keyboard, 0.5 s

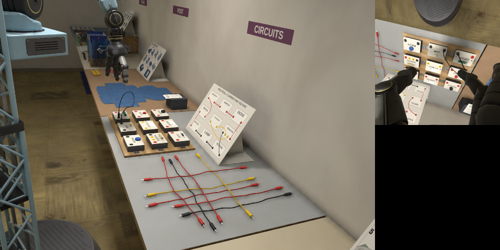R -302 418 1524, 14 98 -12, -50 18 85, 100, tips 0 -63 175, 30 125 157, 0 61 178, -30 122 159. Base. Camera 712, 3 39 92, 100 -8 0

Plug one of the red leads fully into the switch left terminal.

> d49 f12 s34 i4 e13 l2 x24 thumb 0 12 0 middle 0 -15 -1 ring 0 -1 0
